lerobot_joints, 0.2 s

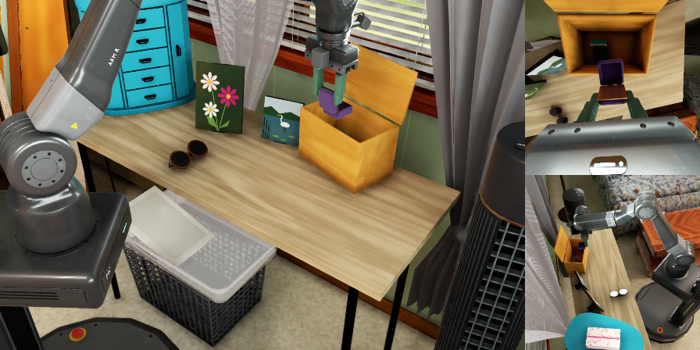R joints -35 46 59 0 75 -8, 598 296 234, 0 -1 -100, 69 -73 0, 49. Torso joints 445. Camera 497 -794 813, -3 80 -59, 100 4 0
{"j1.pos": -35.0, "j2.pos": 46.1, "j3.pos": 58.9, "j4.pos": -0.2, "j5.pos": 75.3, "j6.pos": -8.5, "grip.pos": 44, "t1.pos": 445.5}

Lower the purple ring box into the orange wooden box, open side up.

{"j1.pos": -34.3, "j2.pos": 52.2, "j3.pos": 47.6, "j4.pos": -0.2, "j5.pos": 80.1, "j6.pos": -5.7, "grip.pos": 39, "t1.pos": 445.5}
